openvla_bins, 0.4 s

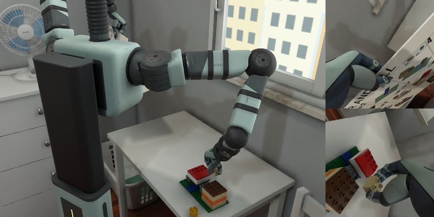R 191 220 1070, 26 79 55, -49 -38 78, 26, tips 13 19 104, 20 58 105, 6 58 105, -8 36 46. L -225 -358 1452, -23 92 33, -90 -7 -44, 0, tips 14 -32 104, 21 -42 106, 7 -43 104, -9 -36 47. Base. Camera 792, -1 -90 -43

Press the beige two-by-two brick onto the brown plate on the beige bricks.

125 150 121 128 128 128 36 128 128 128 128 128 128 128 128 128 128 128 128 128 128 128 128 128 128 0 128 128 128 128 128 128 128 128 128 128 128 128 128 128 128
